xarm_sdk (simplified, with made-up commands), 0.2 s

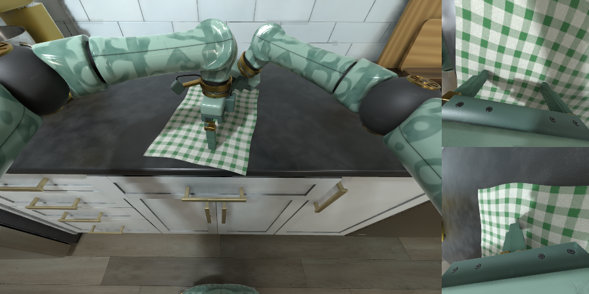R 709 -13 183, 29 49 -82, 11 -87 -48, 0. L 531 11 178, 0 0 -100, 98 -19 0, 110. Base. Head 0 50. Camera 192 0 507, 64 0 -77, 0 -100 0
right.set_servo_cartesian([708.9, -12.9, 183.2, -149.6, -17.5, -3.1])
right.set_gripper_position(0)
left.set_servo_cartesian([531.0, 11.2, 178.5, -179.9, -0.1, 78.9])
left.set_gripper_position(850)
base.move(0.0, 0.0, 0.0)
head.move(0.0, 50.0)

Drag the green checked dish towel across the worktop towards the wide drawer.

right.set_servo_cartesian([706.5, -19.9, 181.5, -151.1, -19.5, 0.9])
right.set_gripper_position(2)
left.set_servo_cartesian([527.7, -7.6, 176.8, -180.0, 0.9, 82.9])
base.move(0.0, -0.1, 0.0)
